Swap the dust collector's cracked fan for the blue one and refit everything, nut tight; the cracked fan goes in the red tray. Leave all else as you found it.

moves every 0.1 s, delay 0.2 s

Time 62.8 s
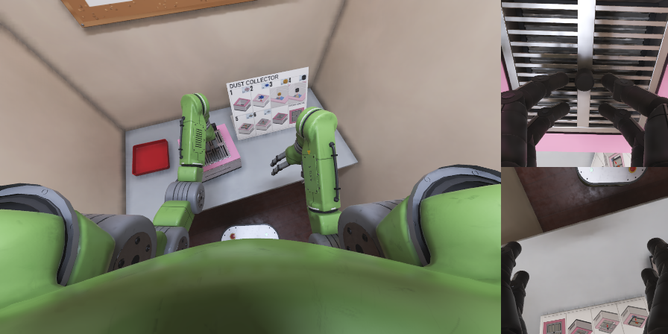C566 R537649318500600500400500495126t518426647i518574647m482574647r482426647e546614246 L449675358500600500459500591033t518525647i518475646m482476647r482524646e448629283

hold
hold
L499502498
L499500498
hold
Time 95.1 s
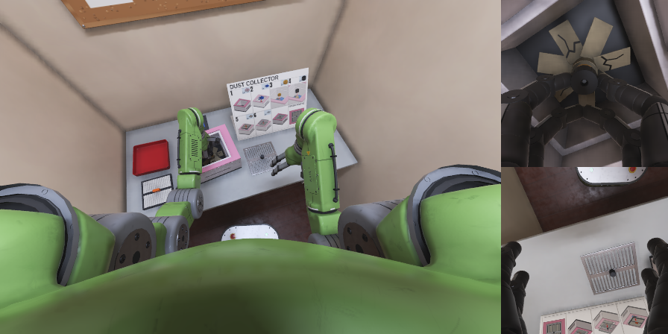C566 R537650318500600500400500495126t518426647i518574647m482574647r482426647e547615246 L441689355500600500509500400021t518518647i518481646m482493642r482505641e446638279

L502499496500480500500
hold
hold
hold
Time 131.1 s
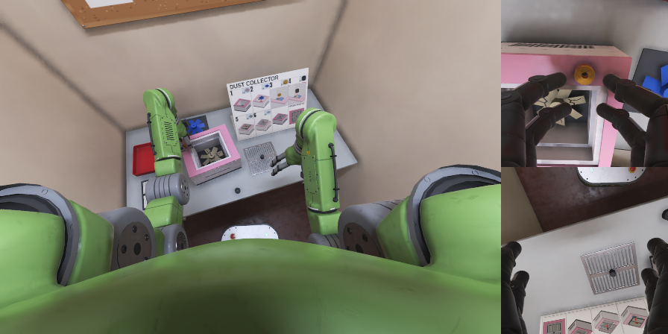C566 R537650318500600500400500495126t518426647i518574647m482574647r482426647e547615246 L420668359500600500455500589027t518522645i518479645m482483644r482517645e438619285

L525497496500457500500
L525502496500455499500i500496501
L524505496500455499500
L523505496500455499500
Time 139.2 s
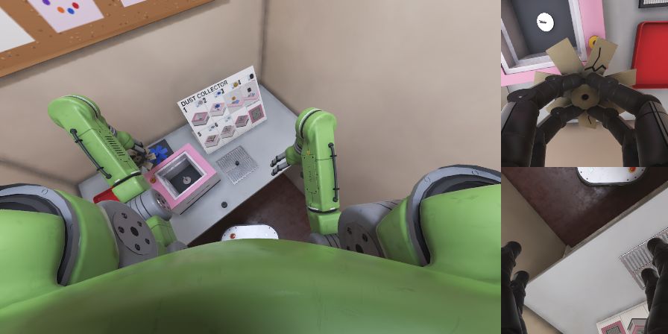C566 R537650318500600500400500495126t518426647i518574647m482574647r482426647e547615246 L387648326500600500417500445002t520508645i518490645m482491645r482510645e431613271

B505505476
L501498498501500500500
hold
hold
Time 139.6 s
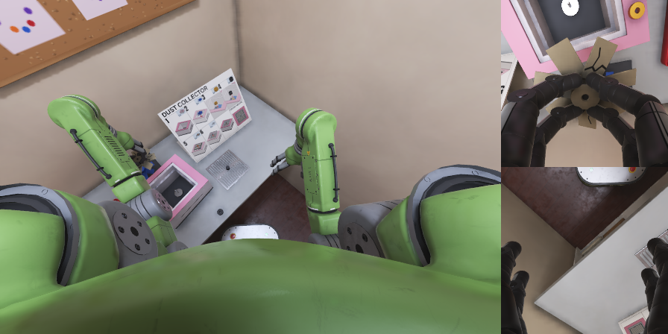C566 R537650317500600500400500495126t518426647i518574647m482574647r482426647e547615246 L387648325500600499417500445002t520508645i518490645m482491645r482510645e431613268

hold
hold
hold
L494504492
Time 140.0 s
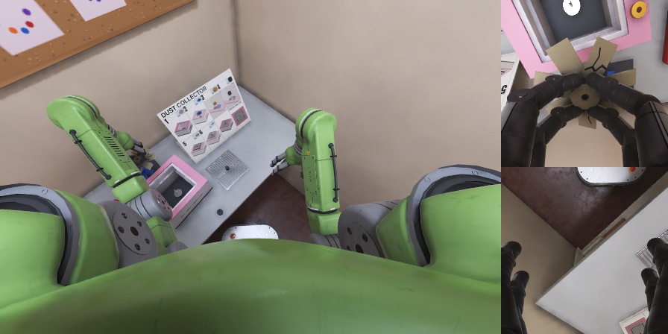C566 R537650318500600500400500495126t518426647i518574647m482574647r482426647e547615247 L386647326500600500417500445002t520508645i518490645m482491645r482510645e430613269

L487508483e499503492
L481511476500501500500e499501489
L478511472e498501488
L474512467500501500500e497504488
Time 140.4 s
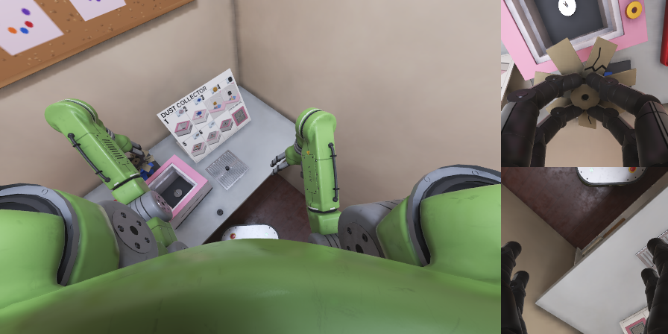C566 R537650318500600500400500495126t518426647i518574647m482574647r482426647e547615246 L383650322500600500416500445002t520508645i518490645m482491645r482510645e430614266

L470513464500502500500e495506489
L468513462t498491496i500515493m500516492r500483492e494505490
L467512461499502501500t498492496i500514493m500515493r500484492
L467512460499502501500t498490495i500517492m500517491r500482491
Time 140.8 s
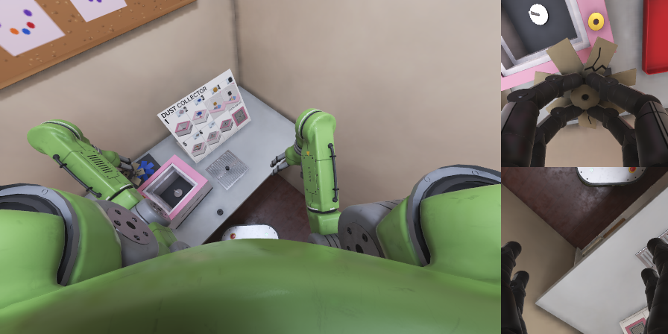C566 R537650318500600500400500495126t518426647i518574647m482574647r482426647e547615247 L372656309501600501415501447002t520508645i518490645m482491645r482510645e428616261

L468513461500502501500t498489494i500519490m500519489r500479489
L469517461500502501500t498487493i500521489m500522488r500477488
L469520463500502501500i500522488r500476487
L470524464499502501500t498486493i500523488m500523487r500475486
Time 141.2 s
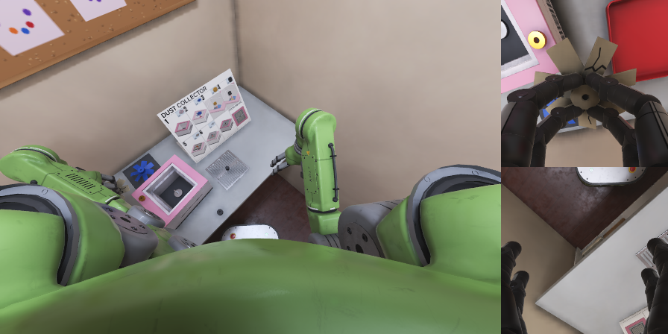C566 R537650318500600500400500495126t518426647i518574647m482574647r482426647e547615247 L358661292501600500414501450002t520508644i518490645m482491645r482510645e424618258

L471526466
L473526468500501501500
L476525470500501501500
L479521473
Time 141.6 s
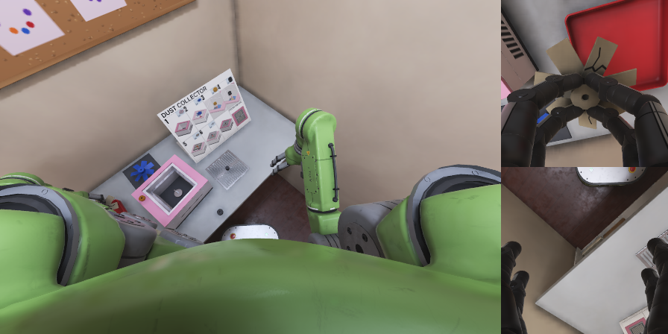C566 R537650318500600500400500495126t518426647i518574647m482574647r482426647e547615247 L345672278501600500412500452001t520507644i518490645m482492645r482510645e417621255

L482518477500501501500
L485514482t498487493i500522488m500522488r500476487
L490510487
L495505492
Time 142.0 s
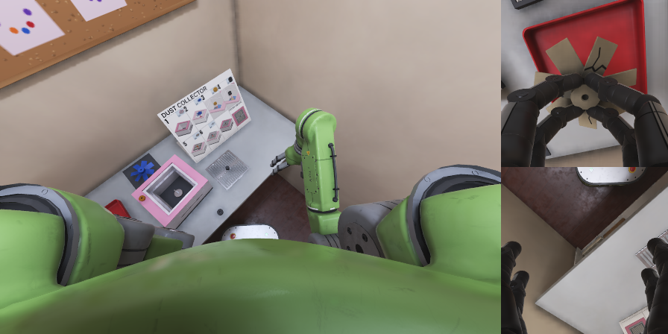C566 R537650318500600500400500495126t518426647i518574647m482574647r482426647e547615247 L337681267501600500412501453001t520507644i518490645m482492645r482510645e411623253

Lt498490495i500518491m500519491r500480490
Lt498493496i500514493m500515493r500484492
hold
L501499500
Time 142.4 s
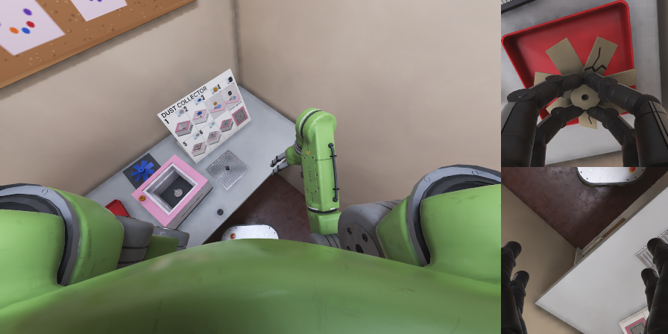C566 R537650318500600500400500495126t518426647i518574647m482574647r482426647e547615247 L335683265500600500412500453001t520507644i518490645m482491645r482510645e411623252

Lt498491496i500515493r500483492
L501499500
hold
L502499500
hold
L501499500
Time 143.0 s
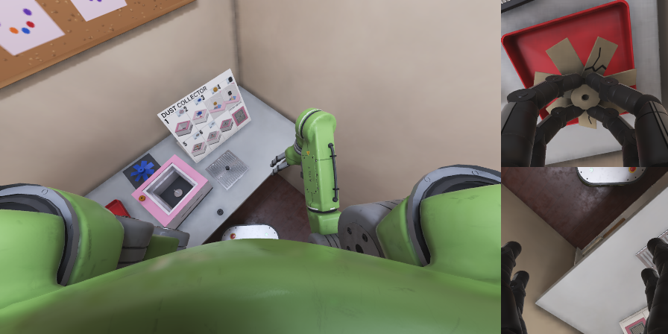C566 R537650318500600500400500495126t518426647i518574647m482574647r482426647e547615247 L335683265500600500412500453002t520508644i518490645m482491645r482510645e411623253

hold
L502503502
L504511507
L505519508
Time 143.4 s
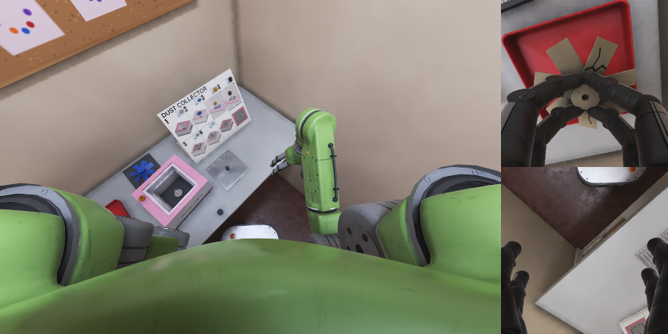C566 R537650318500600500400500495126t518426647i518574647m482574647r482426647e547615247 L335684265500600500412500453002t520508644i518490645m482491645r482510645e411623253

L503524506
L502526503t498489495i500518491m500519490r500480490
L501524501t498487493i500521489m500521488r500477488
L501520499t498486492i500523487m500524486r500475486
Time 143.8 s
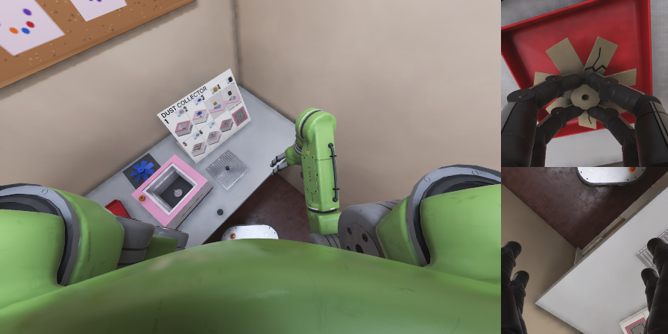C566 R537650318500600500400500495126t518426647i518574647m482574647r482426647e547615247 L336693268500600500412500453002t520508644i518490645m482491645r482510645e411626254

L501515499i500523488m500523487
L502509499
Lt498489495i500520490m500520490r500478489
Lt498492497i500515493m500516493r500483492
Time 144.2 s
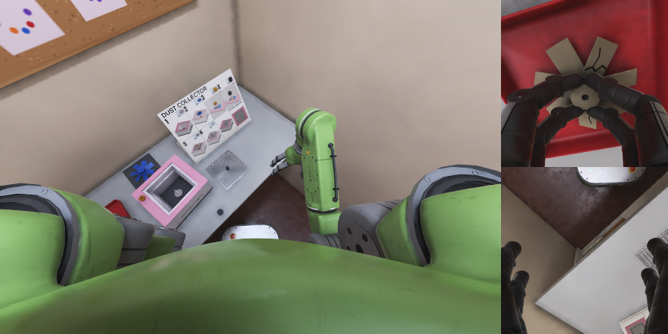C566 R537650318500600500400500495126t518426647i518574647m482574647r482426647e547615247 L336701268501600500412500453001t520507644i518490645m482492645r482510645e411628254

L500499499m500516492
hold
Lm500515492
L501499500t498492496i500514494m500514493r500484493
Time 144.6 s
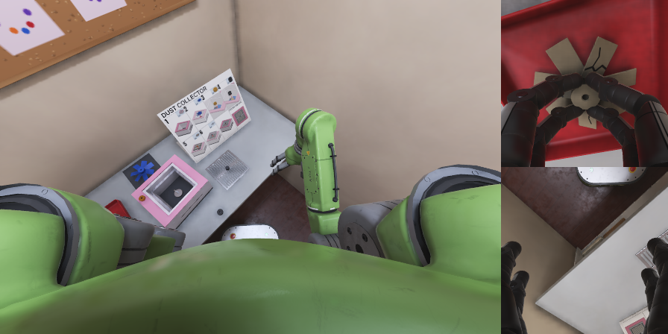C566 R537650318500600500400500495126t518426647i518574647m482574647r482426647e547615247 L336701268500600500412500453002t520508645i518490645m482491645r482510645e411628254

Lt499493496i500513494r500485493
Lt499498498i500507497m500507496r500491496
Lt499507501i500496500m500495500r500503500
Lt499514502i500488502m500487502r500511501
Lt499514502i500486502m500486502r500512501
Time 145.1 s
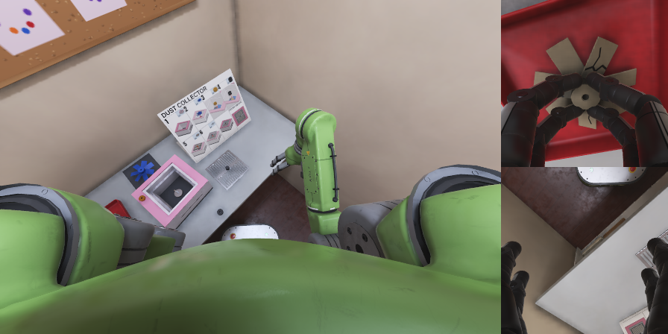C566 R537650318500600500400500495126t518426647i518574647m482574647r482426647e547615247 L336701268500600500412500453005t520510645i518490645m482490645r482512646e411628254

Lt498512501i500487501m500487501r500512501
Lt499508501i500495501m500494501
Lm500499500
Lt500499500
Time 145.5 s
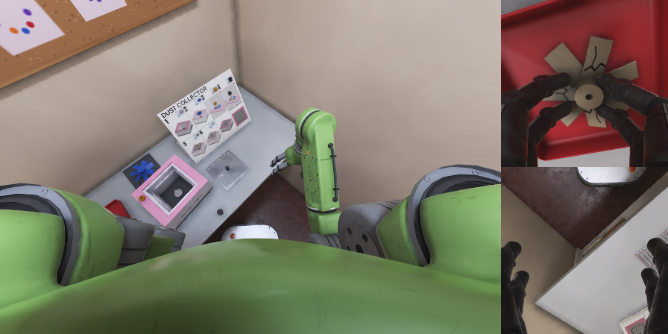C566 R537650318500600500400500495126t518426647i518574647m482574647r482426647e547615247 L336700268500600500412500453033t518525647i518477646m482476646r482523646e411628254

L501499499t500497500
L501497499t500496500
L501490499r500499500
L501483500r500498500
L502475502i500501500
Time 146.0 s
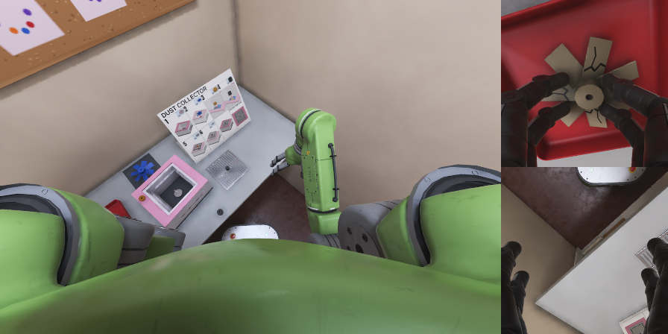C566 R537650318500600500400500495126t518426647i518574647m482574647r482426647e547615247 L336700268500600500412500453031t518524647i518476647m482477647r482525646e411628254

L503471505
L504474513
L506480522
L509487532
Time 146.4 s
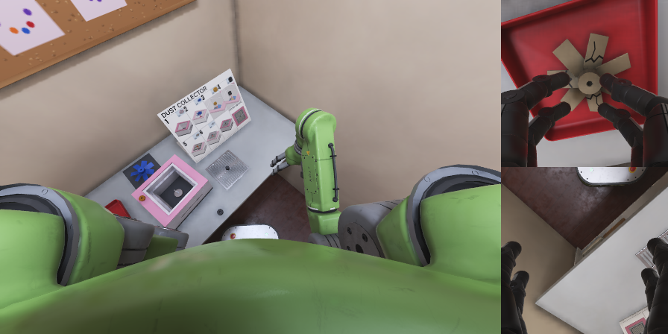C566 R537650318500600500400500495126t518426647i518574647m482574647r482426647e547615247 L336690270500600500412500453030t518523647i518477647m482477647r482523646e412626254

L512491539
L513493544
L514493548
L514495550
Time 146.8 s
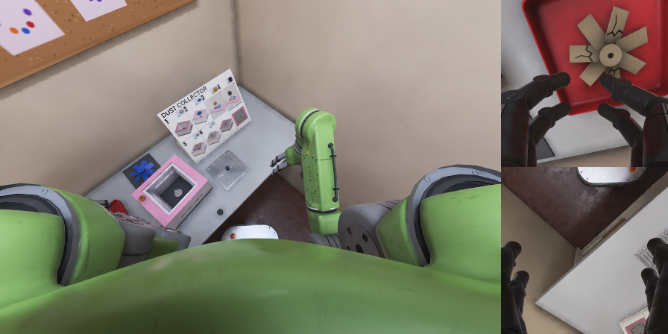C566 R537650318500600500400500495126t518426647i518574647m482574647r482426647e547615247 L340685284500600500412500453030t518523647i518477647m482477647r482523646e413625259

L514496550
L515498550
L515498550
L514498548
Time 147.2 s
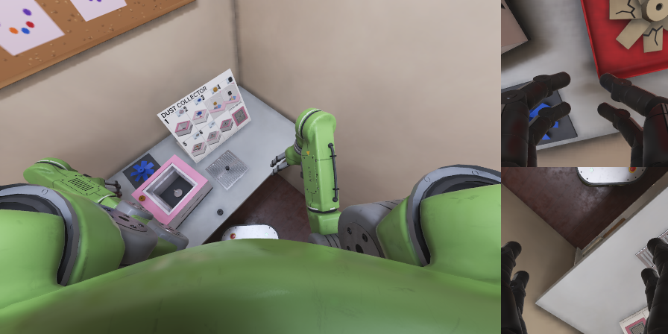C566 R537650318500600500400500495126t518426647i518574647m482574647r482426647e547615247 L345683304500600499412500453030t518523647i518477647m482477647r482523646e412623268

L512498544
L512498538
L510497533
L508498526
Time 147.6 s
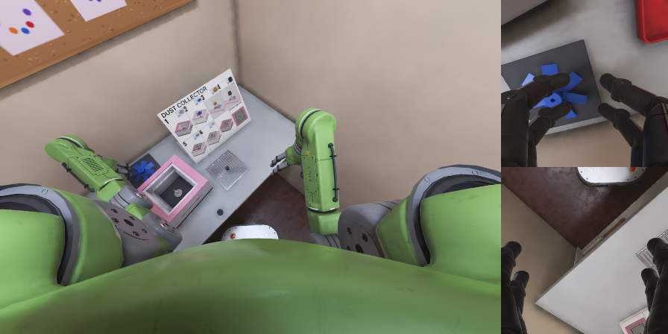C566 R537650318500600500400500495126t518426647i518574647m482574647r482426647e547615247 L350683324500600499412500453030t518523647i518477647m482477647r482523646e410621277

L506498519
L504499510
L502499503
hold
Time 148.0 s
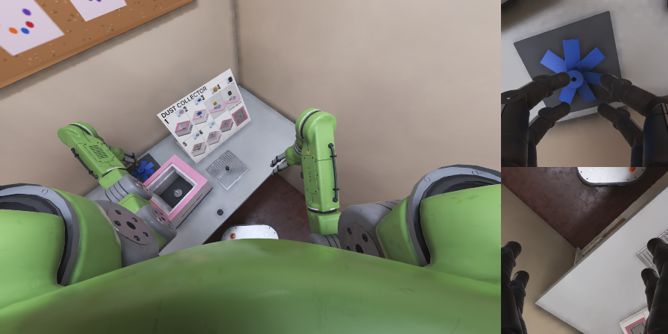C566 R537650318500600500400500495126t518426647i518574647m482574647r482426647e547615246 L353683334500600500412500453030t518523647i518477647m482477647r482523646e409619282

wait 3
L501498499
L501498498
hold
hold
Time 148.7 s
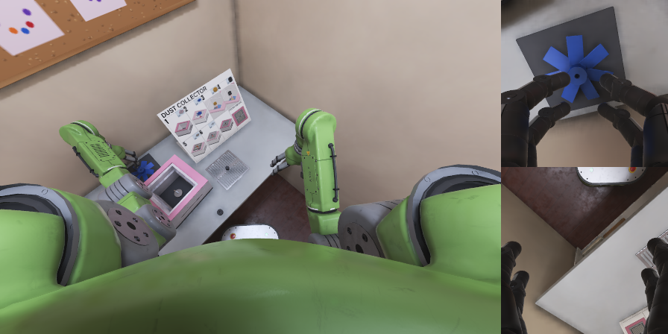C566 R537650318500600500400500495126t518426647i518574647m482574647r482426647e547615246 L353683335500600500412500453030t518523647i518477647m482477647r482523646e410619282

hold
L504507503t500504500i500496500m500496500r500504500
L507516506
L507523506
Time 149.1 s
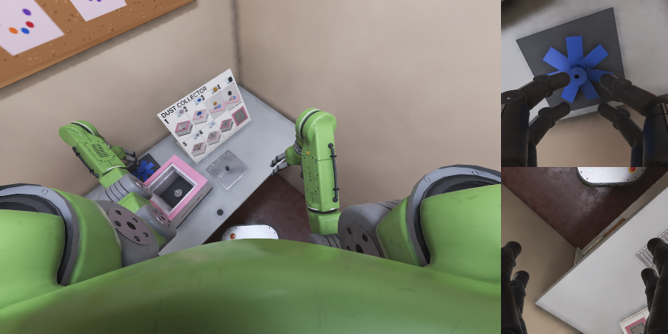C566 R537650318500600500400500495126t518426647i518574647m482574647r482426647e547615247 L353684335500600500412500453031t518524647i518477647m482476647r482524646e410620282

L505526504
L502525501
L501522499
L501517499
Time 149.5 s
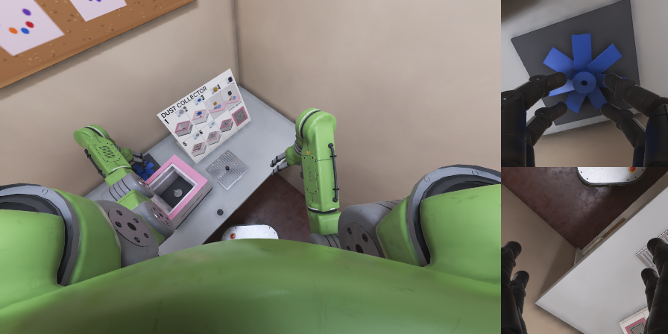C566 R537650318500600500400500495126t518426647i518574647m482574647r482426647e547615246 L355694337500600500412500453038t518527647i518473647m482473647r482527646e410622283

L502512499
L501506499
hold
hold
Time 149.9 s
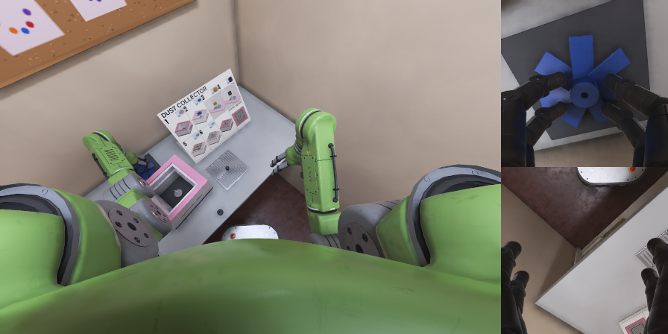C566 R537650318500600500400500495126t518426647i518574647m482574647r482426647e547615246 L355700337500600500412500453038t518527647i518473647m482473647r482527646e409623284

L501499499t500496499i500504499m500503500r500498500
Lt500491499i500509499m500508500r500492500
Lt500487500i500513500m500512500r500488500
Lt500489500i500512500m500512500r500488500
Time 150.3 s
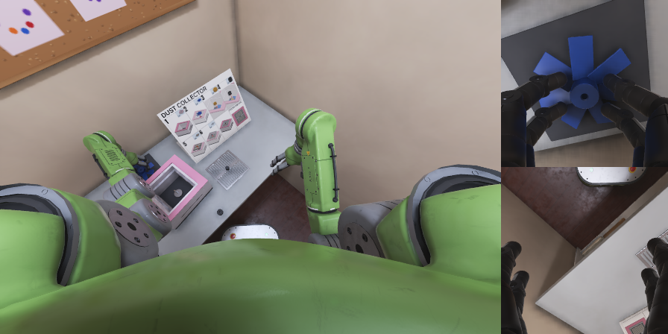C566 R537650318500600500400500495126t518426647i518574647m482574647r482426647e547615246 L355700337500600500412500453031t518523646i518477646m482475647r482525646e409623284

Lt500499500i500501500m500505500r500495500
Lt500494498i500509497m500509497r500491497
Lt500487495i500519492m500518492r500482492
Lt500479491i500529486m500528486r500473486
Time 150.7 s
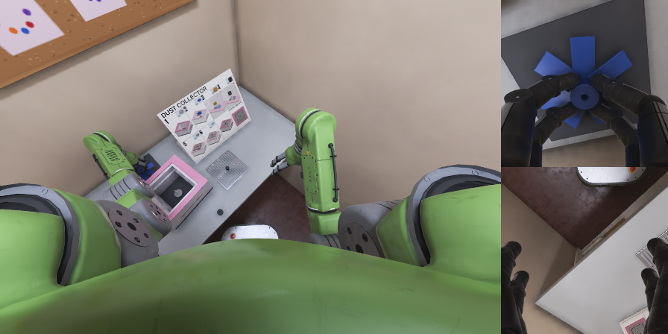C566 R537650318500600500400500495126t518426647i518574647m482574647r482426647e547615246 L355700337500600500412500453013t518515646i518485646m482486646r482515646e409623284

Lt500482491r500475487
hold
hold
L501490499
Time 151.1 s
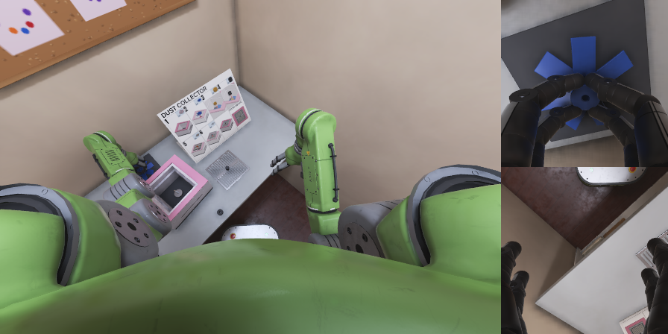C566 R537650318500600500400500495126t518426647i518574647m482574647r482426647e547615246 L355700337500600500412500453000t520507644i518492645m482490645r482512645e409623284

L501482499
L501473499
L504468498
L509462496
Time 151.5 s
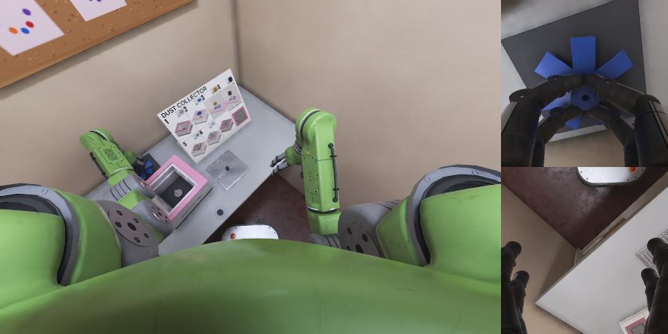C566 R537650318500600500400500495126t518426647i518574647m482574647r482426647e547615246 L355694337500600500412500453000t520507644i518492645m482490645r482512645e410622283

L517459493499501500500
L525458490
L532458489
L536461488
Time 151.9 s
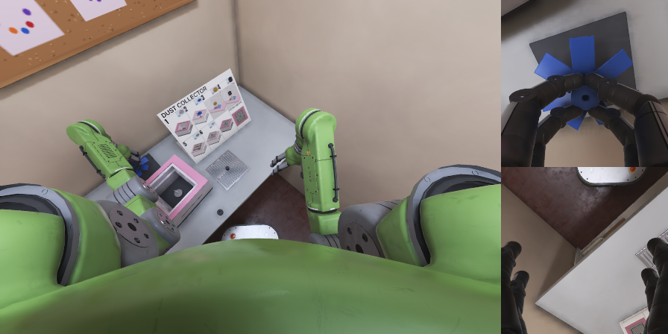C566 R537650318500600500400500495126t518426647i518574647m482574647r482426647e547615246 L361678335499600500411499454000t520507644i518492644m482491644r482512645e416622279

L539466489
L546476491499501499500
L551485492
L553491495499501499500
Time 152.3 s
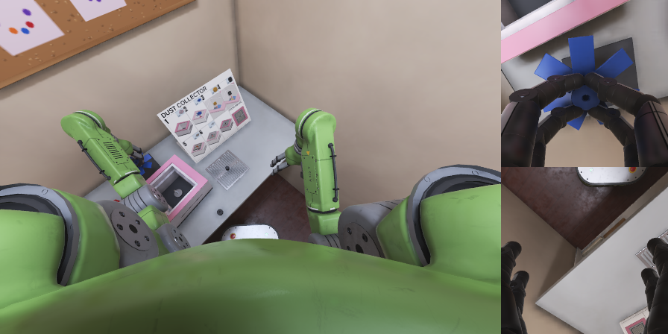C566 R537650318500600500400500495126t518426647i518574647m482574647r482426647e547615247 L377664331499600501411499454000t520507644i518492645m482492644r482512645e425621273

L554493499499502499500
L554493503
L554493507
L553493512500501499500
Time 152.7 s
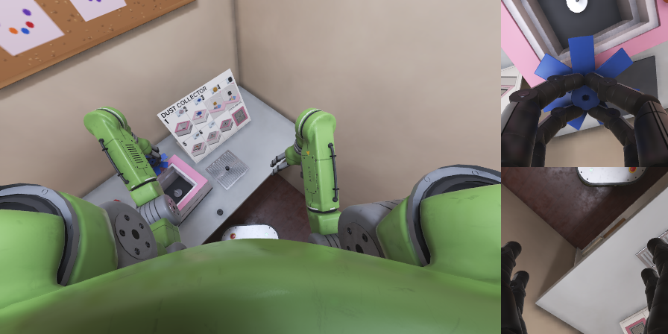C566 R537650318500600500400500495126t518426647i518574647m482574647r482426647e547615247 L398661330499600500410499456000t520507644i518492645m482492644r482512645e436622267

L552494517500502498500
L550493521
L547493524500501499500
L545493527
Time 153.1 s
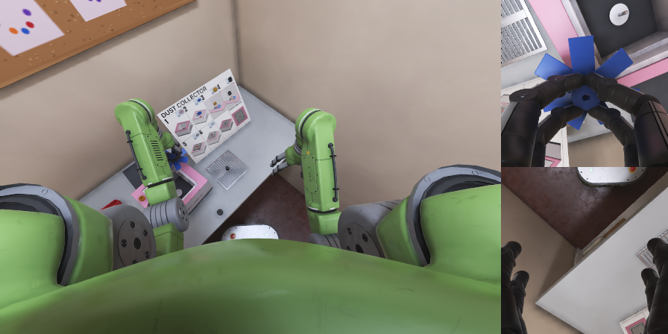C566 R537650318500600500400500495126t518426647i518574647m482574647r482426647e547615247 L419658337499600500410500457000t520507644i518492645m482492644r482512645e441621268

L542493529500501499500
L537493529
L531494527
L525495523
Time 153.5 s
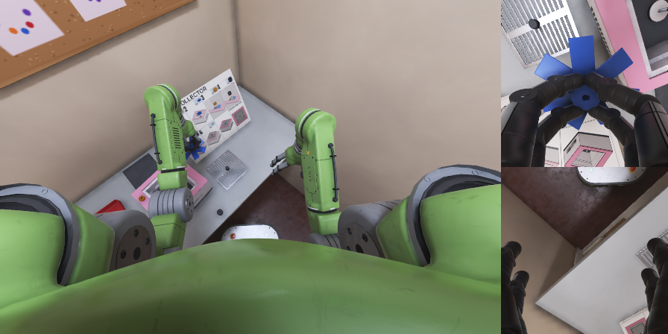C566 R537650318500600500400500495126t518426647i518574647m482574647r482426647e547615247 L436656349500600499409499459000t520507644i518492645m482492644r482512645e444619277

L520495518501501500500
L512496510
hold
Le499483496
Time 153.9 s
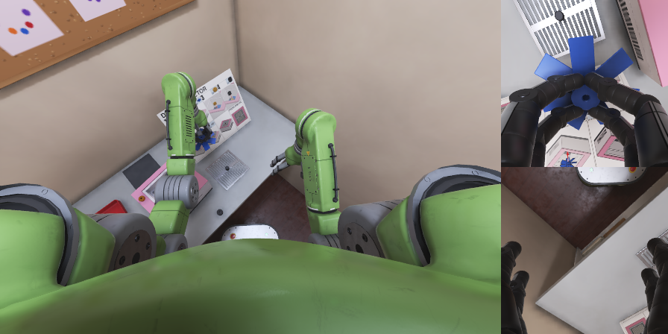C566 R537650318500600500400500495126t518426647i518574647m482574647r482426647e546615246 L445654357499600500409499459000t520507644i518492645m482492644r482512645e446617285

Le499483496
hold
hold
L500500500
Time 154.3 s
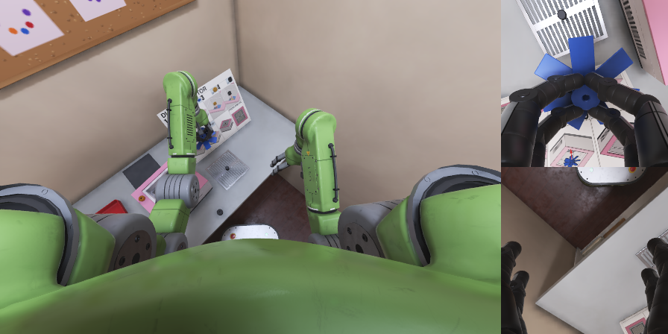C566 R537650318500600500400500495126t518426647i518574647m482574647r482426647e547615246 L445654357500600500409500459000t520507644i518492645m482492644r482512645e446618285

L499501500
hold
hold
hold
B499499503
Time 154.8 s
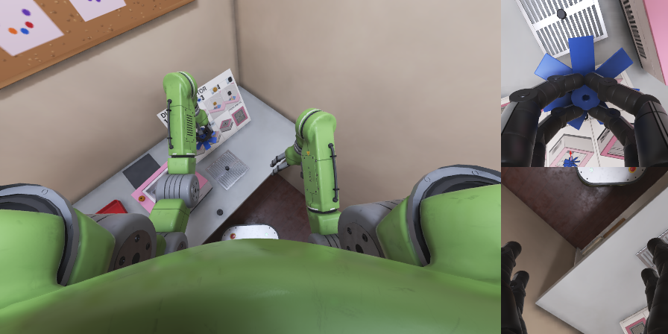C566 R537650318500600500400500495126t518426647i518574647m482574647r482426647e547615246 L444655357500600500409500459000t520507644i518492645m482492644r482512645e446618285

B497497514
B494494529
B492490544
B489487556
B487485566
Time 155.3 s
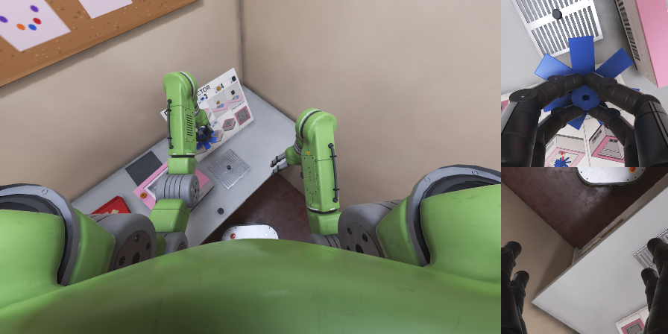C566 R537650317500600500400500495126t518426647i518574647m482574647r482426647e547615246 L444655357500600500409500459000t520507644i518492645m482492644r482512645e446618282

B486484573
B486483576
B486483575
B487484571
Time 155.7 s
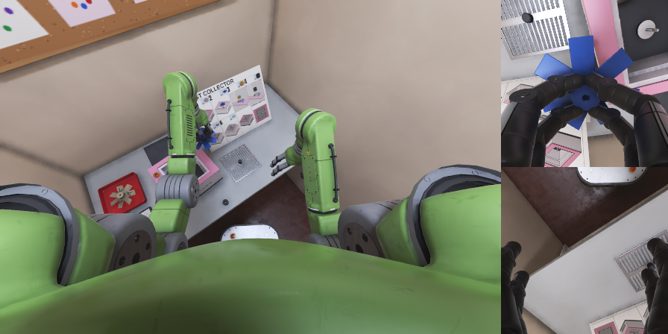C566 R537650318500600500400500495126t518426647i518574647m482574647r482426647e547615247 L444654357500600500409500459000t520507644i518492645m482492644r482512645e446618283

B488486563
B490488553
B492491539
L500499499 B495495524
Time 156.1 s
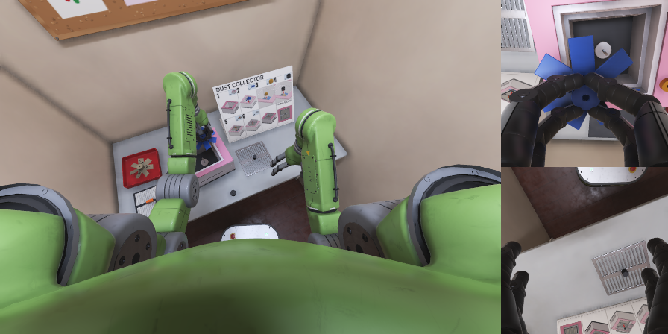C566 R537650318500600500400500495126t518426647i518574647m482574647r482426647e547615247 L444654358500600500409500459000t520507644i518492645m482492644r482512645e446618284

hold
hold
hold
hold
